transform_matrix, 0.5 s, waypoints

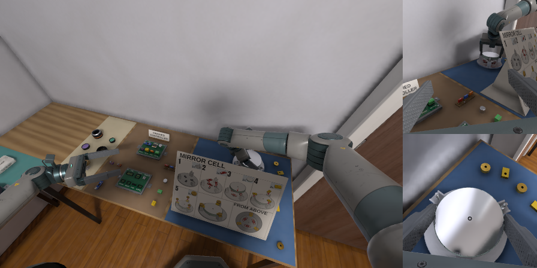R 640 -227 835, 16 -58 -80, -96 -27 0, 113. L 503 378 971, 43 -89 -16, -86 -46 22, 128. Base. Camera 135 6 1569, 67 3 -74, 5 -100 0
right matrix: 0.213 -0.964 0.159 0.640 -0.770 -0.266 -0.580 -0.227 0.602 0.001 -0.799 0.835; gripper: 0.113
left matrix: 0.271 -0.861 0.430 0.503 -0.043 -0.458 -0.888 0.378 0.962 0.222 -0.161 0.971; gripper: 0.128
base: 0.000 0.000 0.000

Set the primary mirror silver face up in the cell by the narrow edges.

right matrix: 0.213 -0.964 0.160 0.640 -0.769 -0.266 -0.582 -0.228 0.603 0.001 -0.797 0.820; gripper: 0.103
left matrix: 0.271 -0.861 0.430 0.503 -0.044 -0.458 -0.888 0.379 0.961 0.222 -0.162 0.971
